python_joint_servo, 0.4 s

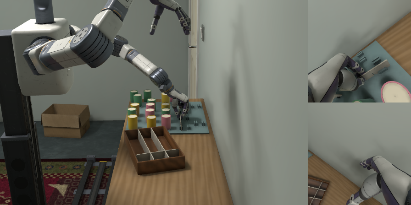R joints 112 52 -67 102 -97 103 -132, 519 -247 549, 0 0 -100, 100 0 0, 96, tips 15 -12 123, 21 106 124, 4 106 125, -13 107 122, -28 104 102. L joints 67 43 -95 91 37 -49 66, 614 198 53, 0 0 -100, -100 8 0, 1, tips 15 -37 125, 24 -52 126, 6 -53 126, -10 -40 66, -22 -39 60. Torso joints 784. Base. Camera 393 -1598 786, 5 94 -34, 100 -6 -2
right.servo_j([1.949, 0.902, -1.165, 1.785, -1.694, 1.793, -2.306])
right.gripper.move(0.096)
right.move_thumb(0.015, -0.012, 0.123)
right.move_index(0.021, 0.106, 0.124)
right.move_middle(0.004, 0.106, 0.125)
right.move_ring(-0.013, 0.107, 0.122)
right.move_little(-0.028, 0.104, 0.102)
left.servo_j([1.171, 0.757, -1.651, 1.588, 0.639, -0.855, 1.144])
left.gripper.move(0.001)
left.move_thumb(0.015, -0.037, 0.125)
left.move_index(0.024, -0.052, 0.126)
left.move_middle(0.006, -0.053, 0.126)
left.move_ring(-0.010, -0.040, 0.066)
left.move_little(-0.022, -0.039, 0.060)
torso.move(0.784)
base.move(0.000, 0.000, 0.000)

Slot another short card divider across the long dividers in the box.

right.servo_j([1.947, 0.903, -1.165, 1.788, -1.694, 1.792, -2.305])
left.servo_j([1.219, 0.783, -1.644, 1.644, 0.686, -0.900, 1.124])
left.gripper.move(0.000)
left.move_thumb(0.016, -0.049, 0.120)
left.move_index(0.022, -0.045, 0.123)
left.move_middle(0.006, -0.048, 0.123)
left.move_ring(-0.010, -0.040, 0.063)
left.move_little(-0.021, -0.040, 0.057)
